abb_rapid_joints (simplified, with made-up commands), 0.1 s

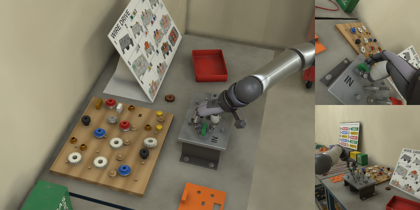R joints 145 84 40 133 -118 -69 61, 442 -249 122, 4 -2 -100, 99 -15 4, 13, tips 12 26 104, 20 52 104, 5 52 105, -8 36 47. Torso joints 693. Base. Camera 503 636 1075, 7 -71 -70, -100 -10 1
MoveAbsJ [145.0,83.9,39.6,132.8,-117.8,-69.1,61.5], v10, fine, tool0;
g_MoveTo 12.8;
Set_thumb [12.2,26.3,103.6];
Set_index [19.8,51.5,104.5];
Set_middle [5.2,52.0,105.1];
Set_ring [-8.2,35.8,47.2];
Set_torso [692.7];
Set_base [0.0,0.0,0.0];

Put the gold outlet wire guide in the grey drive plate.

MoveAbsJ [148.3,82.8,42.3,131.2,-112.1,-72.0,58.6], v150, fine, tool0;
g_MoveTo 14.3;
Set_thumb [12.2,25.3,103.6];
Set_index [19.8,52.5,104.5];
Set_middle [5.2,54.0,105.1];
Set_ring [-8.2,34.8,50.2];
